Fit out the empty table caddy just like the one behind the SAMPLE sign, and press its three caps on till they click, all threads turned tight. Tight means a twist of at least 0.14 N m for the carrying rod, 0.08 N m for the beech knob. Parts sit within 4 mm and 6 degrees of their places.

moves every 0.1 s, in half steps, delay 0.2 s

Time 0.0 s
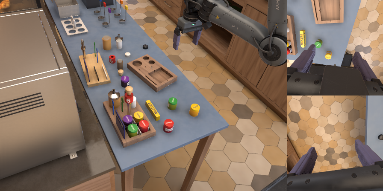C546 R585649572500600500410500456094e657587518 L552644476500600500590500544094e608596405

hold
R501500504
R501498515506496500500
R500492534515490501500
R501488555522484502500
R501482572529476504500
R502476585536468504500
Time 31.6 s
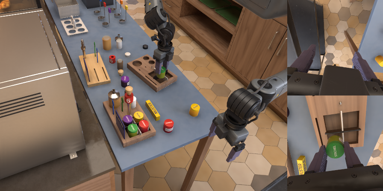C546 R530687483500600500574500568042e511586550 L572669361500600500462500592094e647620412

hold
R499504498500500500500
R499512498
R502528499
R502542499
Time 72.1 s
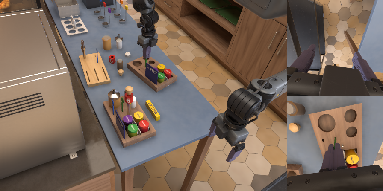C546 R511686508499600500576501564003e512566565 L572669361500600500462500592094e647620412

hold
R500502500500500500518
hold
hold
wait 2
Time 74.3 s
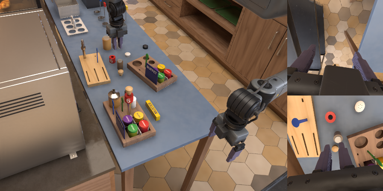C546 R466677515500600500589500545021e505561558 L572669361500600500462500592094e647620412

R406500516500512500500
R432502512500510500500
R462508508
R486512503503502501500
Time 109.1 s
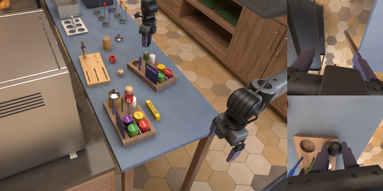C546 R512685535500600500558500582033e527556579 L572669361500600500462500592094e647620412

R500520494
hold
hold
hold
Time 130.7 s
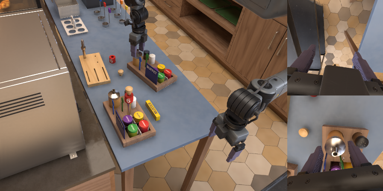C546 R499680515500600500557501582061e517563570 L572669361500600500462500592094e647620412

R421460512500438500500
R396484518502416499500e470492477
R379496519502404499500
R373498520500400500500
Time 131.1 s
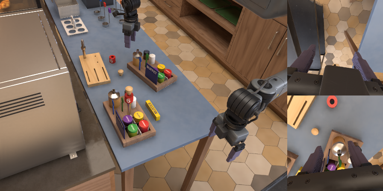C546 R486671517500600499525501597061e517559571 L572669361500600500462500592094e647620412

R374500523500398500500
R374500523500398500500
R375500521500400500500
R378500522501400502500e439502412
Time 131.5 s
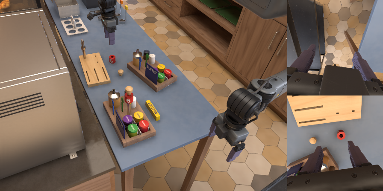C546 R455671522501600500443501582061e505560558 L572669361500600500462500592094e647620412

R386502521501406502500
R396502519501418502500
R420502515501436502500
R452500509501462502500
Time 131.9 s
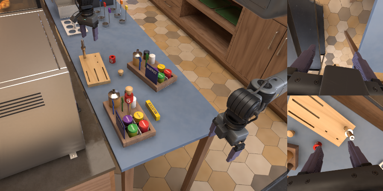C546 R430671527501600500404501527061e493563536 L572669361500600500462500592094e647620412

R481502505501484502500
R495502504
hold
hold
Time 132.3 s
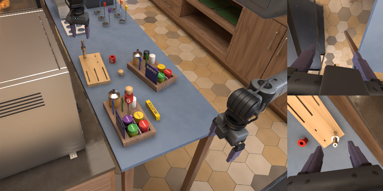C546 R424671527500600499400500509061e490566525 L572669361500600500462500592094e647620412

hold
R501510502502500499471
R501518502
R502528499e504520482
R501534502e506530476
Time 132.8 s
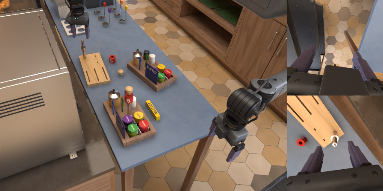C546 R424672528500600500400500509061e491567524 L572669361500600500462500592094e647620412

R500538500e510542464
R499536498e514546463
R500530500e513540472
R499524503e513532482
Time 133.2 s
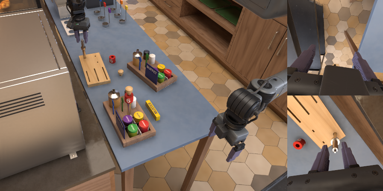C546 R424679528501600500400501509032e492573518 L572669361500600500462500592094e647620412

R498512501e507518491
hold
hold
hold
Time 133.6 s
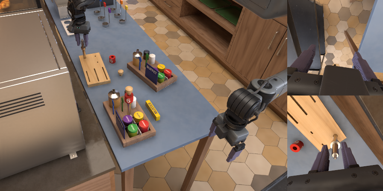C546 R424683528500600500400500509032e494580514 L572669361500600500462500592094e647620412

hold
hold
R500500500500500500468
hold
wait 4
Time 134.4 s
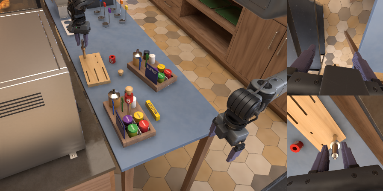C546 R424683528500600500400500509021e494580514 L572669361500600500462500592094e647620412

hold
hold
R501494502e495486510
R501480502e488466524
R501456502e482438549
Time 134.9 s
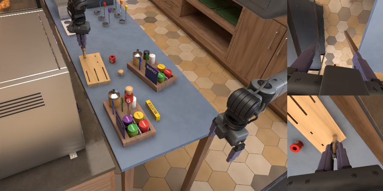C546 R424683528500600500400500509014e494579514 L572669361500600500462500592094e647620412

R506428498
R523412494499496498500
R545416488499492498500e520420616
R563422485499490498500e535438611
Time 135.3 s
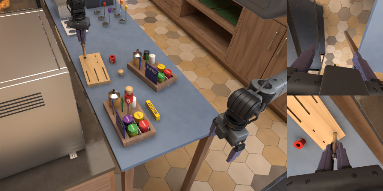C546 R424675528500600501400500509014e491567525 L572669361500600500462500592094e647620412

R584426479499488498500e549452608
R602432475497484499500e555460601
R618454473499482498500e555470584
R626476470499480498500
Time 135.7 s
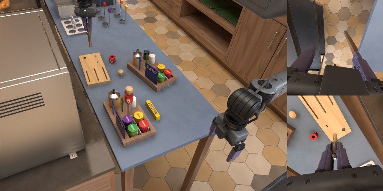C546 R437657525500600501400500501014e497553550 L572669361500600500462500592094e647620412

R629492467499480498500
R629498469499480498500
R630502471499480498500
R630504471499482498500
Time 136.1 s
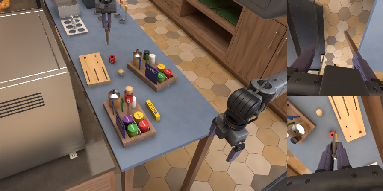C546 R463650519499600501401499487014e509548566 L572669361500600500462500592094e647620412

R629502469499482498500
R627502470499480498500
R624504471501480497500
R615508472501482497500
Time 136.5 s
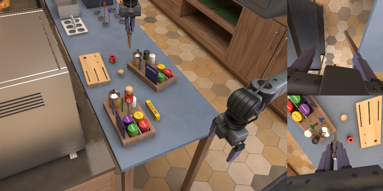C546 R495650511499600500405499470014e518549574 L572669361500600500462500592094e647620412

R590526477499486498500e485510488
R559550487499492498500e482518485
R528570494500496500500
R510582498
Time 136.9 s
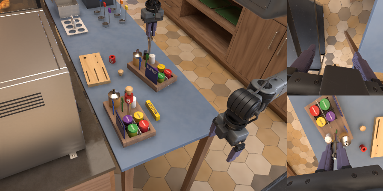C546 R516653507500600501409500459014e516551572 L572669361500600500462500592094e647620412

R500568500
R498546501
R498522501
hold
